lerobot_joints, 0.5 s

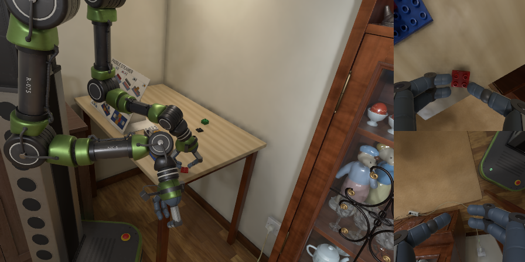R joints -6 -19 116 -43 -81 -114, 370 -278 58, -1 -12 -99, -51 86 -9, 25, tips 0 -22 130, 12 20 130, -12 20 130. L joints -31 -11 103 -22 -58 -145, 419 58 17, 0 0 -100, 100 -3 0, 23, tips 0 21 128, 12 -19 130, -12 -19 130. Torso joints 675. Base. Camera 384 -860 698, 7 87 -48, 99 -2 11
{"right_j1.pos": -6.5, "right_j2.pos": -19.2, "right_j3.pos": 116.0, "right_j4.pos": -42.8, "right_j5.pos": -80.8, "right_j6.pos": -114.4, "right_grip.pos": 20, "right_thumb_x.pos": 0.0, "right_thumb_y.pos": -21.8, "right_thumb_z.pos": 129.6, "right_index_x.pos": 11.5, "right_index_y.pos": 20.5, "right_index_z.pos": 130.1, "right_middle_x.pos": -11.5, "right_middle_y.pos": 20.4, "right_middle_z.pos": 130.3, "left_j1.pos": -31.1, "left_j2.pos": -10.6, "left_j3.pos": 103.4, "left_j4.pos": -21.7, "left_j5.pos": -58.4, "left_j6.pos": -145.2, "left_grip.pos": 18, "left_thumb_x.pos": 0.0, "left_thumb_y.pos": 20.6, "left_thumb_z.pos": 128.4, "left_index_x.pos": 11.5, "left_index_y.pos": -19.5, "left_index_z.pos": 130.0, "left_middle_x.pos": -11.5, "left_middle_y.pos": -19.5, "left_middle_z.pos": 129.9, "t1.pos": 675.1, "forward.pos": 0.0, "left.pos": 0.0, "turn_left.pos": 0.0}

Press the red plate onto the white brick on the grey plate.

{"right_j1.pos": -6.5, "right_j2.pos": -19.2, "right_j3.pos": 116.0, "right_j4.pos": -42.8, "right_j5.pos": -80.8, "right_j6.pos": -114.4, "right_grip.pos": 20, "right_thumb_x.pos": 0.0, "right_thumb_y.pos": -22.0, "right_thumb_z.pos": 128.7, "right_index_x.pos": 11.5, "right_index_y.pos": 20.0, "right_index_z.pos": 130.3, "right_middle_x.pos": -11.5, "right_middle_y.pos": 20.0, "right_middle_z.pos": 130.4, "left_j1.pos": -31.1, "left_j2.pos": -10.5, "left_j3.pos": 101.6, "left_j4.pos": -22.1, "left_j5.pos": -56.8, "left_j6.pos": -144.4, "left_grip.pos": 16, "left_thumb_x.pos": 0.0, "left_thumb_y.pos": 17.4, "left_thumb_z.pos": 129.4, "left_index_x.pos": 11.5, "left_index_y.pos": -16.3, "left_index_z.pos": 130.8, "left_middle_x.pos": -11.5, "left_middle_y.pos": -16.4, "left_middle_z.pos": 130.9, "t1.pos": 675.1, "forward.pos": 0.0, "left.pos": 0.0, "turn_left.pos": 0.0}
